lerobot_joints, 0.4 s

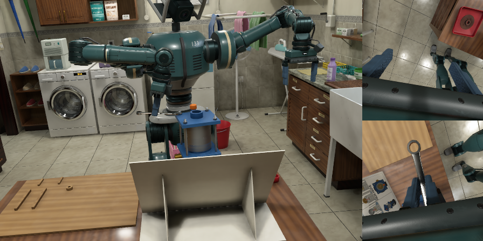R joints 107 39 -101 117 -78 98 4, 371 -171 1104, -7 -23 -97, -95 31 0, 12. L joints -18 116 20 105 114 -84 23, 395 405 1168, 0 0 -100, 0 -100 0, 110. Torso joints 492. Base. Camera 1523 -313 1463, -93 19 -33, 22 97 -6
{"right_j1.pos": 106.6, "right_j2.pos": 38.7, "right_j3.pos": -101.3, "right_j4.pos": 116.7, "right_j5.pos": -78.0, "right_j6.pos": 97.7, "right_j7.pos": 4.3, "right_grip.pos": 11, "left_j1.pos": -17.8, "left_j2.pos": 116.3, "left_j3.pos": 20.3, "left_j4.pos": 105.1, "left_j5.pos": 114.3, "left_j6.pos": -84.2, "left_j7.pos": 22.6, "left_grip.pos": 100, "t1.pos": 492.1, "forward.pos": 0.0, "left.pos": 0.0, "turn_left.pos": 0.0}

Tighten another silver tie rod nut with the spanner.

{"right_j1.pos": 106.6, "right_j2.pos": 38.5, "right_j3.pos": -100.9, "right_j4.pos": 118.5, "right_j5.pos": -73.9, "right_j6.pos": 96.6, "right_j7.pos": 20.3, "right_grip.pos": 0, "left_j1.pos": -17.7, "left_j2.pos": 116.1, "left_j3.pos": 20.2, "left_j4.pos": 105.1, "left_j5.pos": 114.2, "left_j6.pos": -84.3, "left_j7.pos": 22.5, "left_grip.pos": 100, "t1.pos": 492.1, "forward.pos": 0.0, "left.pos": 0.1, "turn_left.pos": 0.0}
